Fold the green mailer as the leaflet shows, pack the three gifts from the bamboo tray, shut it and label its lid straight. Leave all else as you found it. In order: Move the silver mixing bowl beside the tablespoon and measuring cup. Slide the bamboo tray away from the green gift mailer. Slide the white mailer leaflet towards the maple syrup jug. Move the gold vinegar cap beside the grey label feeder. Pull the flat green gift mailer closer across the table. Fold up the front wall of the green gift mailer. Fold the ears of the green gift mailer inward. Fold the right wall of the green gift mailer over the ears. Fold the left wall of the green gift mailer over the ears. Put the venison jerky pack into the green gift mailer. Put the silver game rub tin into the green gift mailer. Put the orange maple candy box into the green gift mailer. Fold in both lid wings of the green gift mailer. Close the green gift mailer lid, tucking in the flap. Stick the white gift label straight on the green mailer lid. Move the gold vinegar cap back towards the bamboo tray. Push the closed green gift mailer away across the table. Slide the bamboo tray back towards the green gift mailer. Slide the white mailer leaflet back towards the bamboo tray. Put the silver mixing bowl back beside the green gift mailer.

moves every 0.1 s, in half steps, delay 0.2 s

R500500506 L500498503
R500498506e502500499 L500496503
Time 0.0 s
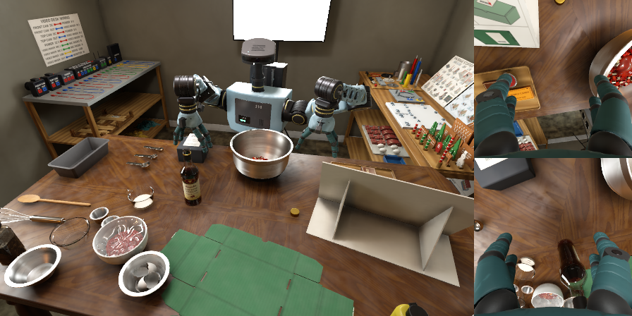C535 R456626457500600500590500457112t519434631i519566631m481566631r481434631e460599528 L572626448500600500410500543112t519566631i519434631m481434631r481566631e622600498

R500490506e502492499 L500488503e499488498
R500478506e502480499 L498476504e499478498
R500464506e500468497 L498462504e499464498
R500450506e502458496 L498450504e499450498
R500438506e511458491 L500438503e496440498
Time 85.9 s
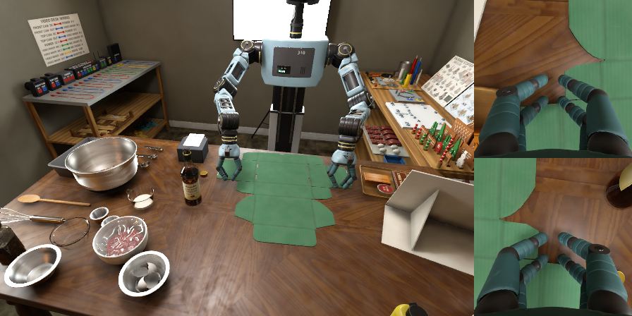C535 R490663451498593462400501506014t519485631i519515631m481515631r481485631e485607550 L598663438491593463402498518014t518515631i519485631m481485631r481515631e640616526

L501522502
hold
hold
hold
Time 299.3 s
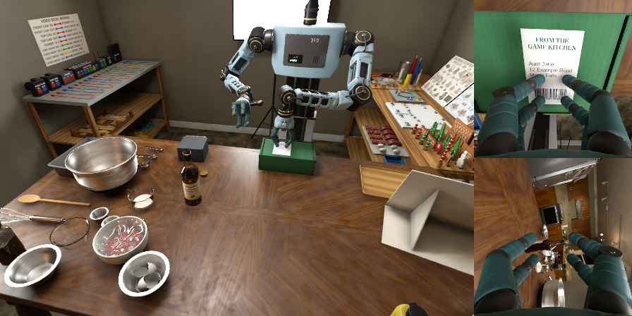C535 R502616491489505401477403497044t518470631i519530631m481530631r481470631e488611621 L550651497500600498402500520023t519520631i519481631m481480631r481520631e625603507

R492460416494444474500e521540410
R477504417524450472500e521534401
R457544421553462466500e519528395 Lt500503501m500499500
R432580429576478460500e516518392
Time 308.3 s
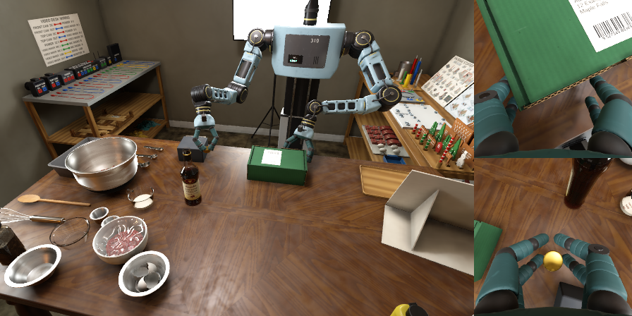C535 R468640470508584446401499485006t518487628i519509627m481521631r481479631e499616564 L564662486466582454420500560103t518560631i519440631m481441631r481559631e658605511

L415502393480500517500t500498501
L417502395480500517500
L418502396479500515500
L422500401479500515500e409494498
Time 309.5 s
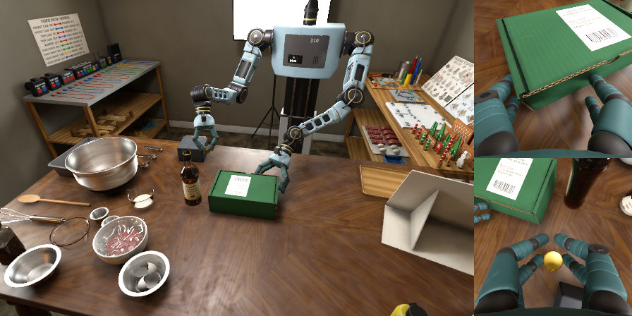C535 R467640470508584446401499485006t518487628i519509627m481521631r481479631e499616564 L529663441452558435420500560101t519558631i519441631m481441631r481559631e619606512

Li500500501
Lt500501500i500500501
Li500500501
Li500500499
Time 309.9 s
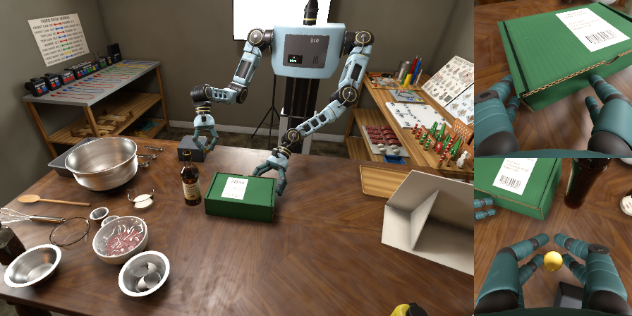C535 R467640470508584446401500485006t518487628i519509627m481521631r481479631e499616564 L526663438451556433420500560101t518558631i519441631m481441631r481559631e614605513

Li500500499
L504496502
hold
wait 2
L524496529t500499500
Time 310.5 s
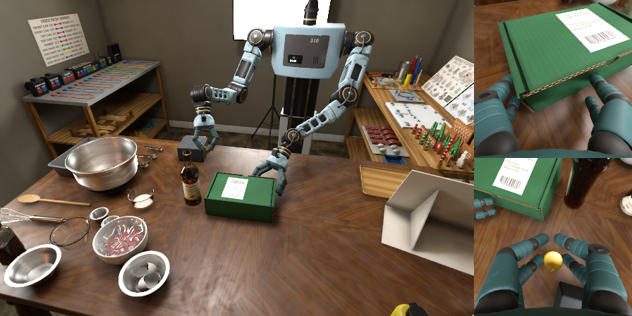C535 R467640470508584446401500485006t518487628i519509627m481521631r481479631e499616564 L526663438451556433420500560102t519560631i519441631m481441631r481559631e615605513

L547492559502500499500e583546514
L573484590509498495500
R511496501500498500500 L591474611521494490500
R551496496500490500500 L603466625533492483500e620526512
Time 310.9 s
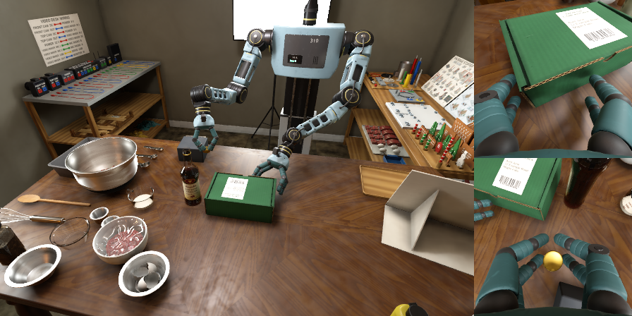C535 R467640470508584446401500485006t518487628i519509627m481521631r481479631e499616564 L528663441451556434420500559101t519559631i519441631m481441631r481559631e620607514

R595496488500482500500 L608462634543490477500e606510505
R634498482500474500500 L612460639551490473500e592500501
R651498477500470500500 L614458639555490469500e578496502
R658496477500468500500 L616458641558490469500e565496506
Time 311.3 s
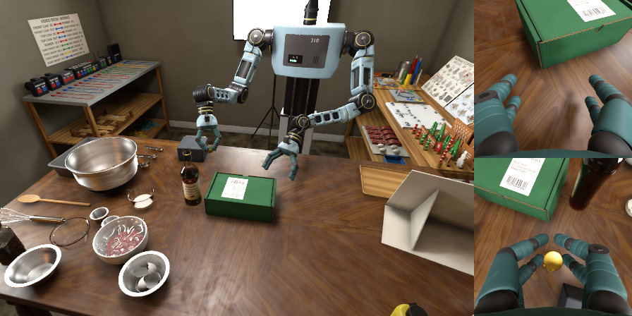C535 R473640469510584447402500481006t518487628i519509627m481521631r481479631e500617564 L543659459457567440417498556101t519559631i519441631m481441631r481559631e639613516

R661494477500468500500 L616460641557490468500e556496508
R659494478499468498500 L613468637554490471500e553498513
R652496479499468498500 L612480633548490473500e555500519
R613496486499476498500 L610504622534492479500e570500533
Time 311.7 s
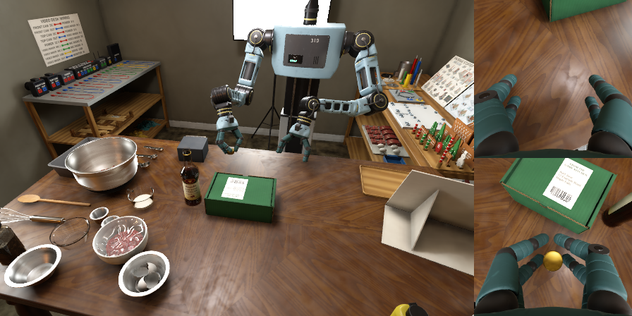C535 R496640466518584449406499466006t518487628i519509627m481521631r481479631e508619563 L560653480471587460414494550101t519559631i519441631m481441631r481559631e651613517

L603524607522496486500e579498541
L576528577e564496535
hold
hold
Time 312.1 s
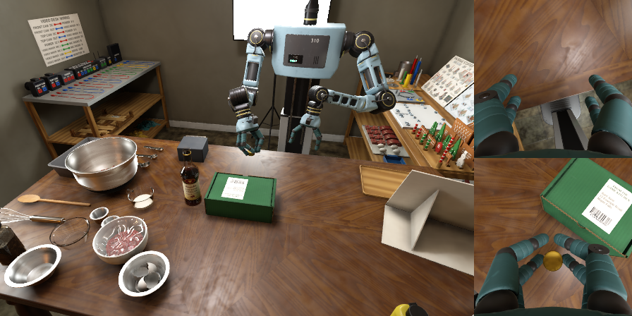C535 R515639463525584452412499453006t518487628i519509627m481521631r481479631e514619561 L577652499482596477411494545101t519559631i519441631m481441631r481559631e661613522

hold
hold
hold
hold
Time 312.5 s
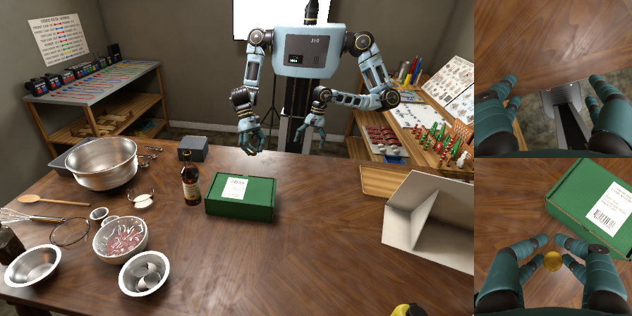C535 R516639463525584452412500453006t518487628i519509627m481521631r481479631e514619560 L582655505483596479411494545101t519559631i519441631m481441631r481559631e666612525

hold
L500500503
L500502503
hold
hold
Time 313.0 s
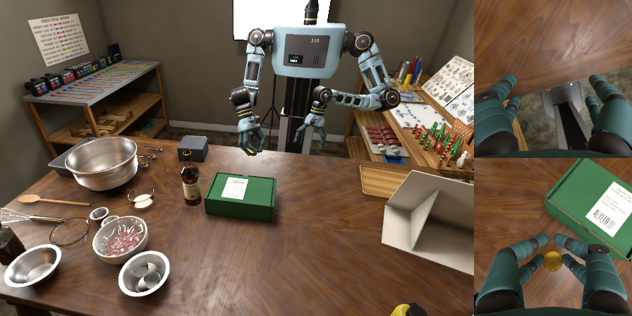C535 R516639463526584452412500453006t518487628i519509627m481521631r481479631e514619560 L582655505484597480411494545101t519559631i519441631m481441631r481559631e666612525

hold
hold
B502502501
B509509503
B520519507
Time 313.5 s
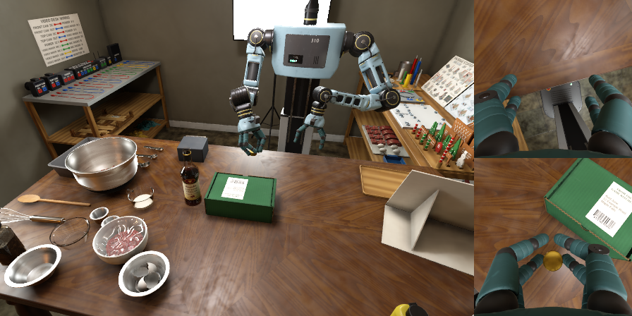C535 R516639463526584452412500453006t518487628i519509627m481521631r481479631e514619560 L582655505484597480411494545101t519559631i519441631m481441631r481559631e666613525

B530529510
B537537513
B542543515
R504500499 B545545516
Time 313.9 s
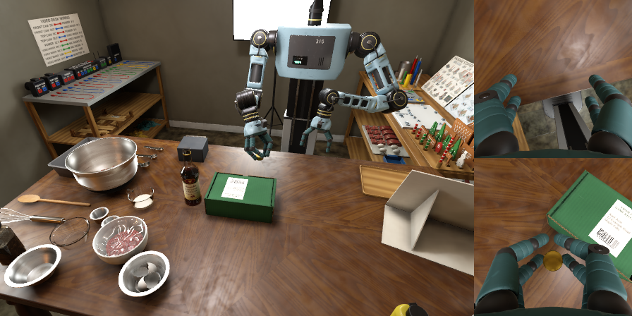C535 R524639451527584452413500451006t518487628i519509627m481521631r481479631e519619550 L589655494484597479410495543101t519559631i519441631m481441631r481559631e672612517

B544545516
B541541514
B536536512
B529528510
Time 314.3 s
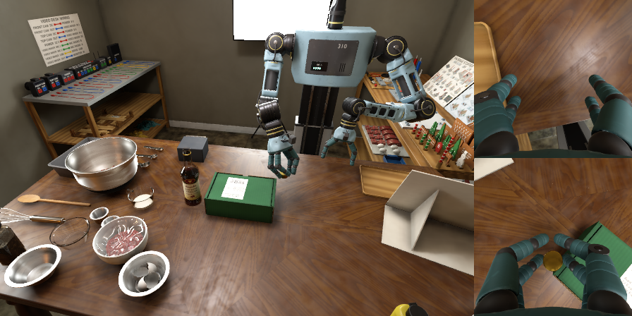C535 R545639424529584454415500447006t518487628i519509627m481521631r481479631e534619525 L608655470485597479408494539101t519559631i519441631m481441631r481559631e688613499

B519519507
B509509504
hold
hold
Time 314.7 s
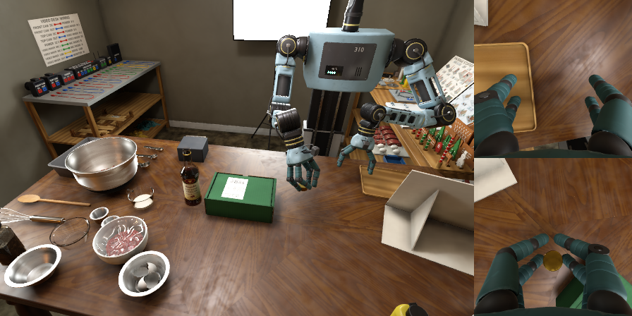C535 R557639410530584455417500445006t518487628i519509627m481521631r481479631e544619508 L618655458485597479407494537101t519559631i519441631m481441631r481559631e699613487

hold
hold
hold
hold
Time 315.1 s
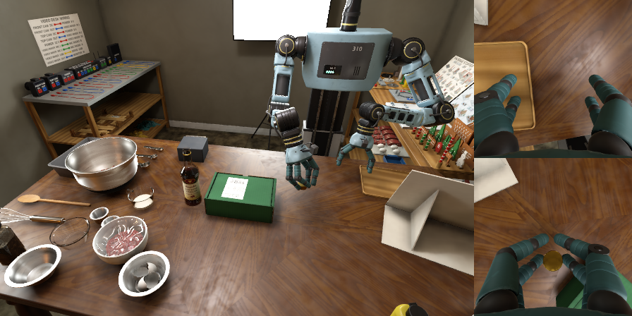C535 R556639411530584454417500444006t518487628i519509627m481521631r481479631e545619508 L617655459486597478407495537101t519559631i519441631m481441631r481559631e699613486

hold
hold
hold
hold
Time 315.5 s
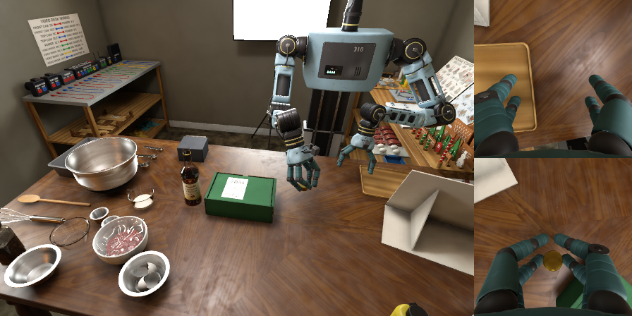C535 R556639410530584455417500444006t518487628i519509627m481521631r481479631e545619507 L618655458486597478407494536101t519559631i519441631m481441631r481559631e700613486

hold
hold
hold
R498526501 L501522504
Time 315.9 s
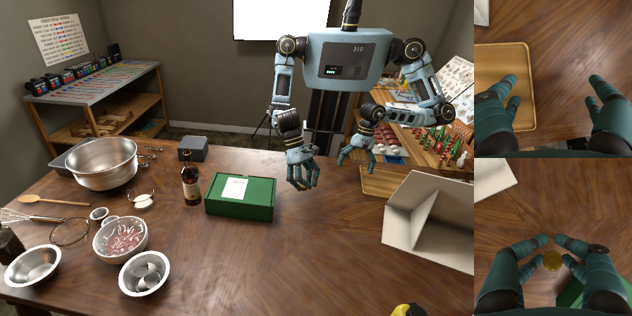C535 R556639410530584455417500444006t518487628i519509627m481521631r481479631e545619507 L618655458486597478407494536101t519559631i519441631m481441631r481559631e699613486

R497556500 L501546504
R496582498 L503562503
R495590497 L503564503
R493586498 L503554503
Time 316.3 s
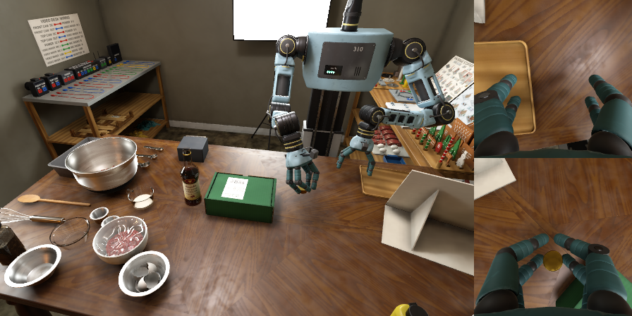C535 R556644410530584455417500444006t518487628i519509627m481521631r481479631e545620508 L618659458486597478407495536101t519559631i519441631m481441631r481559631e700613487

R493578498 L498544504
R494564500 L485528507
R496552501 L471514509
R497542500 L453506516e458516491
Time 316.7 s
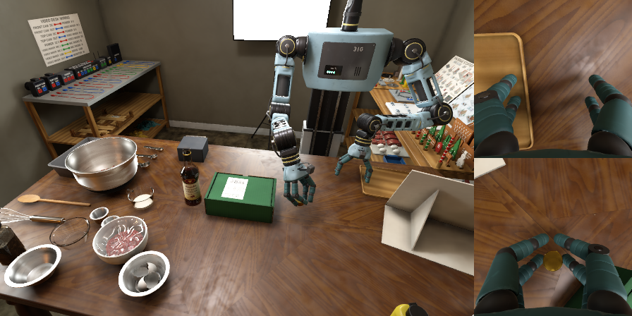C535 R555657409530584455417500444006t518487628i519509627m481521631r481479631e545621510 L618667459486597478407495536101t519559631i519441631m481441631r481559631e700614489

R496538498 L439504517m500505502
R496536498 L426502521m500508503
R496532498 L418502524i500501501m500510504
R496524501 L413500527m500512504
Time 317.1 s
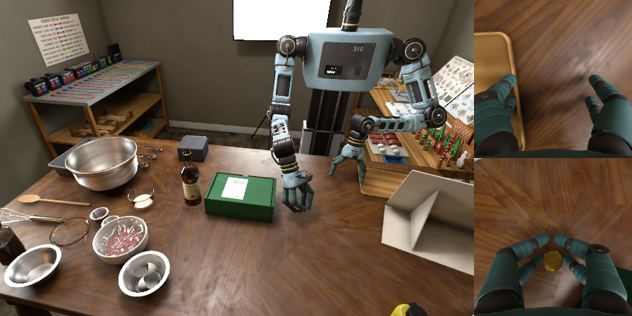C535 R555664409530584455417500444006t518487628i519509627m481521631r481479631e545621510 L611668460487597478407496536102t519559631i519440630m481434629r481559631e694617489

L411500528m500514504
L413500527i500502501m500515504
L418500524m500516504e428510498
L427500522m500516504e438506497
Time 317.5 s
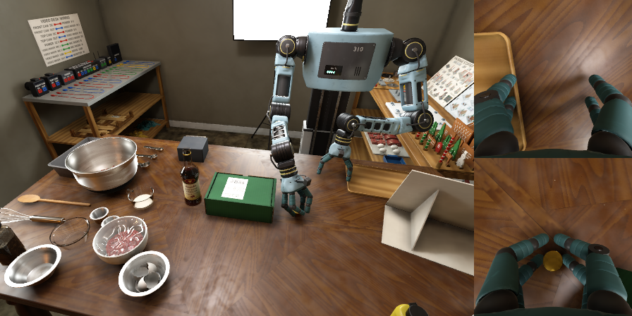C535 R554668408530584455417500444006t518487628i519509627m481521631r481479631e545621510 L599668463487597478407496536102t519559631i519440631m481435629r481559631e683620488

L439502517i500501500m500517504
L459502514
Lm500517504
L488502505m500517504
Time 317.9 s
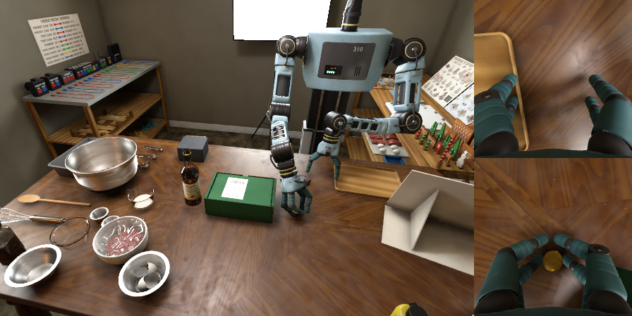C535 R554668409530584455417500444006t518487628i519509627m481521631r481479631e545621510 L588668466488597478407497536100t519559631i519442632m481437630r481559631e672622488

Li500499500m500517504
Lm500517504
hold
Lm500517503
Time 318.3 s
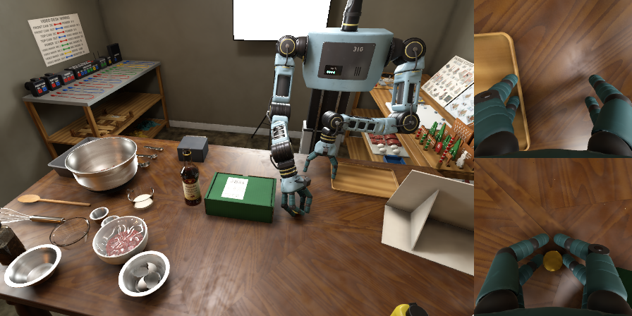C535 R554668409530584455417500444006t518487628i519509627m481521631r481479631e545621510 L587668467488597478407496536100t519559631i519442631m481439631r481559631e669622488

hold
Lm500518503
R499500498
hold
hold
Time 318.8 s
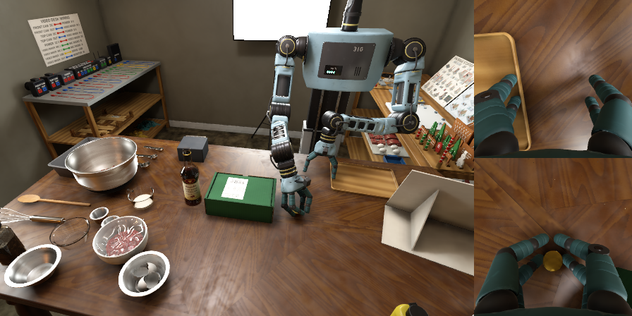C535 R554668409530584455417500444006t518487628i519509627m481521631r481479631e545621510 L587668467488597478407496536101t519559631i519441631m481442631r481559631e669622488

Lm500514503
Lm500513503
hold
Lm500512503
Rt500499501i500502501m500490497r500511497 L501494502t500488500i500511500m500502500r500487500
Rt500494502i500508503m500496499r500504499 L504476502m500499500
Rt500488502i500515504m500504500r500497500 L510452497497500505500t500489500i500511500m500498499r500488500
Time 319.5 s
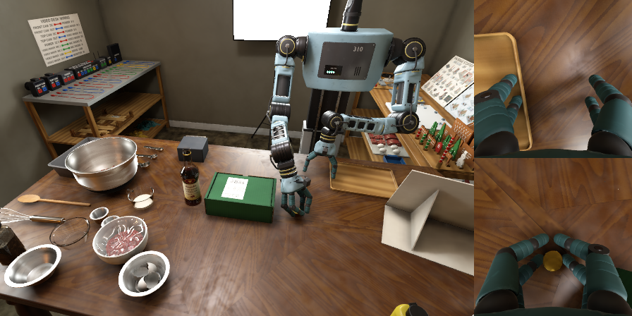C535 R554668408530584455417500444006t518487628i519509627m481521631r481479631e545621509 L586668467488597478407497537101t519558631i519441631m481443632r481559631e669622487

Rt500488502i500516503m500506500r500495500 L519430492491502505500t500489500i500510499r500488500
Rm500506500r500494500 L531418484484502506500t500488500i500511500r500488500e530488480
Rm500506501 L542414478478502505500t500488500i500511500r500488500e540484476
Rr500495500 L546410471474502506500t500488500i500512500r500488500e546480474
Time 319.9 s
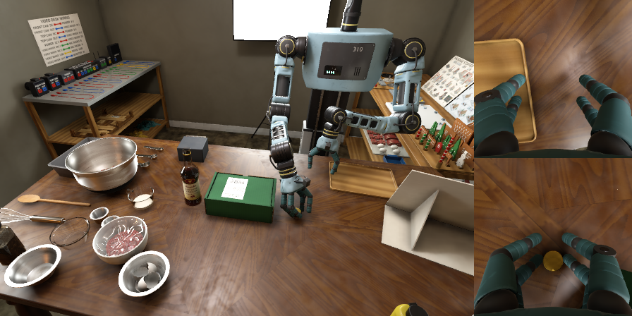C535 R554668408530584455417500444031t518475631i519523631m481524631r481476631e545621509 L588661466485596476407495537071t519542631i519455631m481442631r481544631e670621487

Rm500504500r500497501 L551408467471502506500t500495500i500512500r500489500e548478476
R503484503m500503500r500499501 L553408466468502506500t500495500i500510500r500495500e549478477
R507456502r500501500 L553408466468502506500t500496500i500505500r500495500e549476477
R517428501499500496500m500499500r500502500 L544422471473502505500t500498500m500504501e540480479
